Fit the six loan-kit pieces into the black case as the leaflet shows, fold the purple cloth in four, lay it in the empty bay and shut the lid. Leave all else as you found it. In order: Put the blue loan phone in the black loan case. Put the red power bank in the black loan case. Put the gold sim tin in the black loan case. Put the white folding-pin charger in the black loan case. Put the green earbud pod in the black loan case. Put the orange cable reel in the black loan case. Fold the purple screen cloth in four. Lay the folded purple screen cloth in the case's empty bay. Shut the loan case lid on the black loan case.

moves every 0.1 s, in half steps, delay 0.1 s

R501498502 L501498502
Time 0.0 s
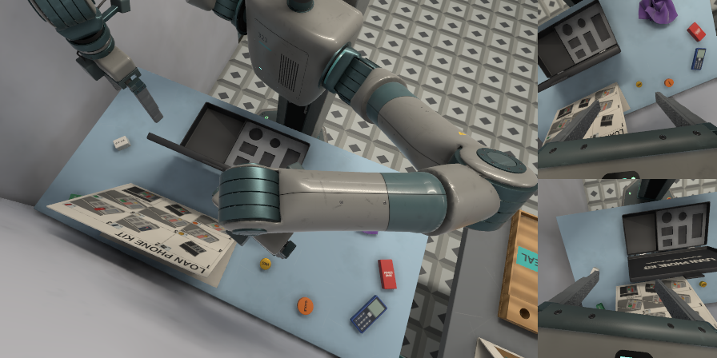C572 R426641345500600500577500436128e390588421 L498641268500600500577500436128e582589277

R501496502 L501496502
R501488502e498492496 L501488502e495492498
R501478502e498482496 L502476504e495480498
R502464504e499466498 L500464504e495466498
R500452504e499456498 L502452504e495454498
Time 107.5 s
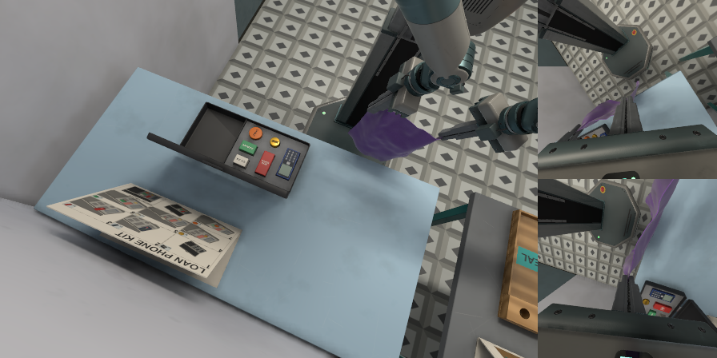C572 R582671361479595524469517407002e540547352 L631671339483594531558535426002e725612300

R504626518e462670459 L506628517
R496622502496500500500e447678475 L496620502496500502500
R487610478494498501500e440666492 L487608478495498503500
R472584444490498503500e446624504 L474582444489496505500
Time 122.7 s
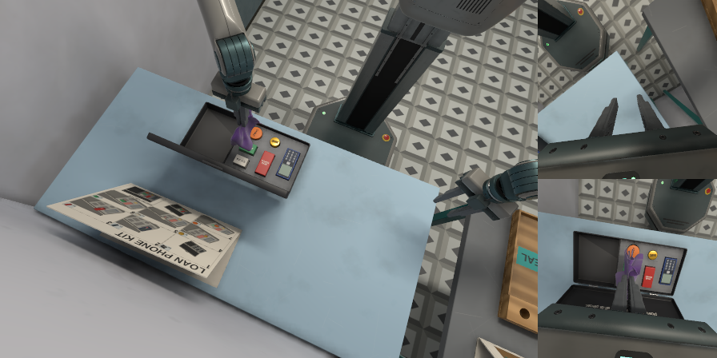C572 R487677352500600500592500460004e467579430 L641695293493600500563504423045e728613302

hold
hold
hold
R486512507
R470528512e498510505
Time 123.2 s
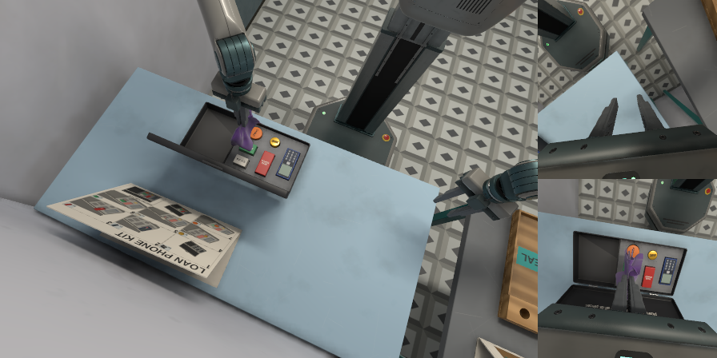C572 R487677352500600500592500460004e467579430 L641695293493600500563504423045e728613302

R451550522e497520508
R437564527
R432570529e495544521
R428574531e495552521
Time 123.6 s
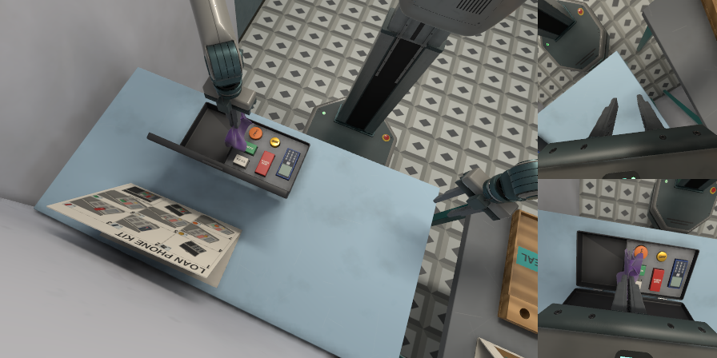C572 R478687356500600500592500460004e467583432 L641695293493600500563504423045e728613302

R433572531
R435570530
R438568528
R440566527
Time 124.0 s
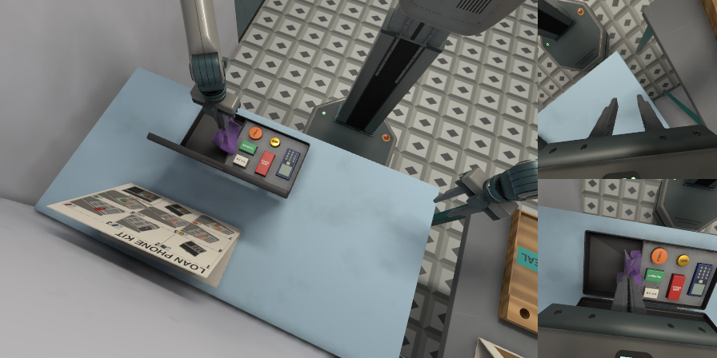C572 R467698360500600500592500460004e466590436 L640695293493600500563504423045e728613302

R445564525
R450560525
R453556523
R457552521
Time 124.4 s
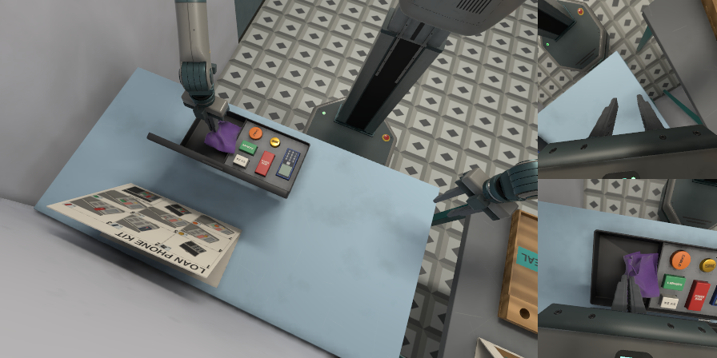C572 R459709364500600500592500460004e466595436 L640695293493600500563504423045e728613302

R461548520
R464544518
R466542517
R471536514500502500500
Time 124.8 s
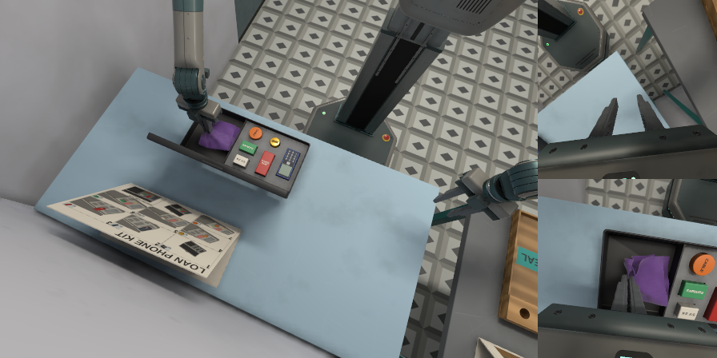C572 R452717367500600500592500460004e467599435 L640695293493600500563504423045e728613302

R481524512
R490512507
hold
hold
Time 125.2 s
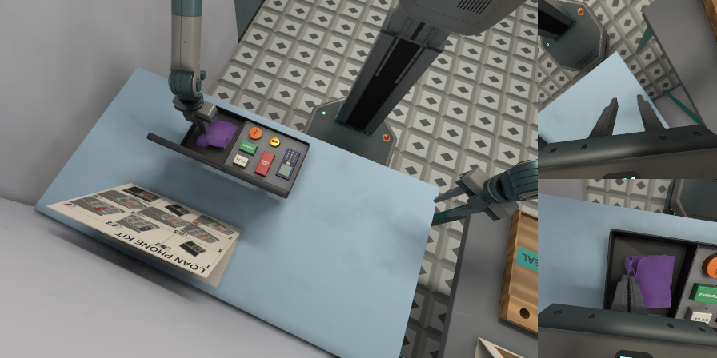C572 R450719368500600500591499459004e467601434 L641695293493600500563504423045e728613302

hold
hold
hold
R502502504501500502524
hold
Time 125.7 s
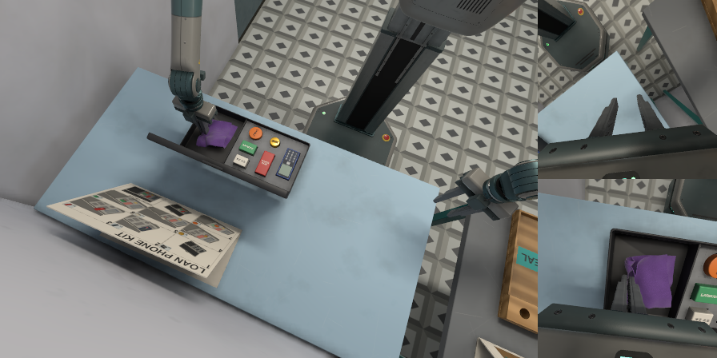C572 R449720368500600500591500459007e467601434 L641695293493600500563504423045e728613302

hold
hold
R504484500
R503458501e497480508
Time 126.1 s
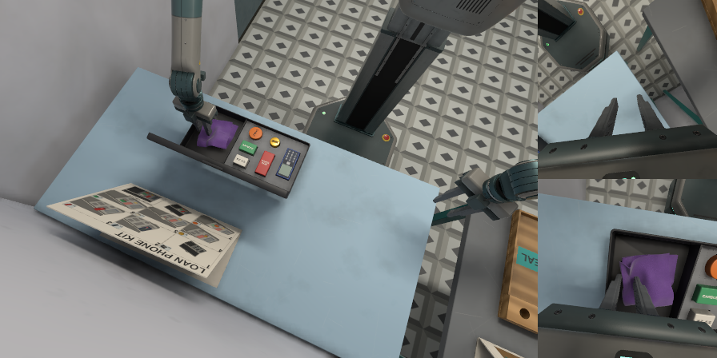C572 R449720368500600500591500459028e467601434 L640695293493600500563504423045e728613302

R506426499e495464516
R513398498e494450528
R535388489
R566390476
